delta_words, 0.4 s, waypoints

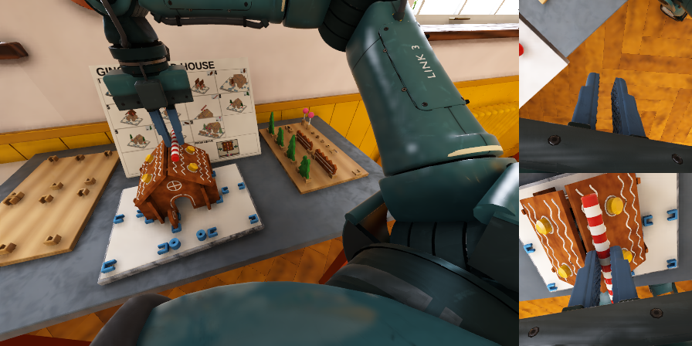R -171 184 300, 0 100 0, 94 0 35, 12. L -500 73 -22, -1 100 0, 79 0 -61, 15. Base. Head -32 43. Camera 365, 0 68 73, 100 0 0

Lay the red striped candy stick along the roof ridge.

R left 22 down 4 near 7 tipaway 0 close 2 L right 0 B500500500
